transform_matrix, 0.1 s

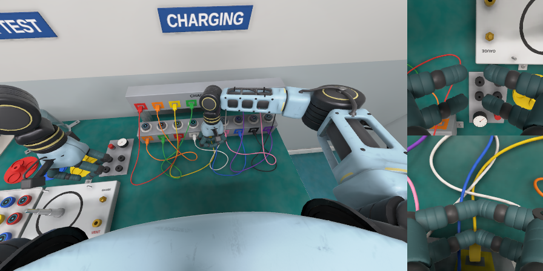R 398 -71 813, -24 -3 -97, -13 99 0, 0, tips 19 -3 109, 19 6 110, -19 5 110, -19 -6 110. L 268 303 945, -20 0 -98, 0 100 0, 14, tips 19 15 109, 19 -15 109, -19 -15 109, -19 15 109. Base. Head -6 57. Camera 122 -5 1330, 53 -5 -84, -10 -100 0
right matrix: -0.962 -0.126 -0.242 0.398 -0.122 0.992 -0.033 -0.071 0.244 -0.002 -0.970 0.813; gripper: 0.000; thumb: 0.019 -0.003 0.109; index: 0.019 0.006 0.110; middle: -0.019 0.005 0.110; ring: -0.019 -0.006 0.110
left matrix: -0.980 0.000 -0.201 0.268 0.001 1.000 -0.003 0.303 0.201 -0.003 -0.980 0.945; gripper: 0.014; thumb: 0.019 0.015 0.109; index: 0.019 -0.015 0.109; middle: -0.019 -0.015 0.109; ring: -0.019 0.015 0.109
base: 0.000 0.000 0.000
head: -0.099 1.001

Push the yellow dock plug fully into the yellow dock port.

right matrix: -0.964 -0.109 -0.244 0.398 -0.106 0.994 -0.025 -0.070 0.245 0.002 -0.969 0.813; thumb: 0.019 0.011 0.095; index: 0.019 -0.016 0.086; middle: -0.019 -0.016 0.087; ring: -0.019 0.015 0.087
left matrix: -0.979 0.000 -0.202 0.268 0.000 1.000 -0.003 0.303 0.202 -0.003 -0.979 0.945
